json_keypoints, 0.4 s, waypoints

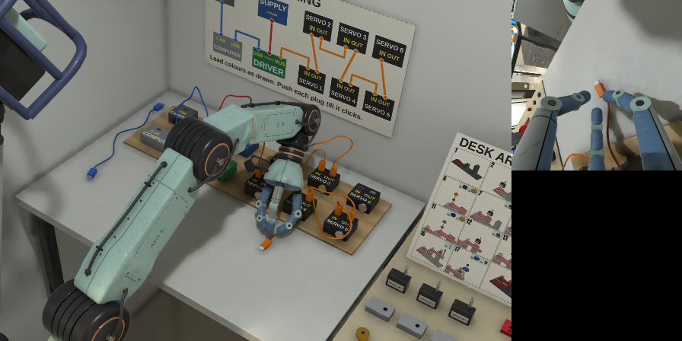R 441 -114 42, -69 -20 -69, 67 20 -72, 22, tips 0 -19 147, 17 9 146, -17 10 146. Base. Camera -564 -673 1152, 66 40 -64, 56 -83 5
{"arm": {"points": [523.7, -89.9, 125.0, 426.8, -118.4, 57.0, 455.1, -110.1, 26.4], "thumb": [0.0, -19.2, 146.7], "index": [16.7, 9.2, 146.3], "middle": [-16.7, 9.9, 146.3]}, "base": [0.0, 0.0, 0.000]}

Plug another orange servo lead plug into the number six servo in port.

{"arm": {"points": [518.5, -91.4, 119.4, 421.7, -120.0, 51.1, 449.8, -111.7, 20.9], "thumb": [0.0, -19.9, 146.5], "index": [16.5, 9.0, 146.2], "middle": [-16.5, 9.8, 146.2]}, "base": [-0.2, 0.1, 0.000]}
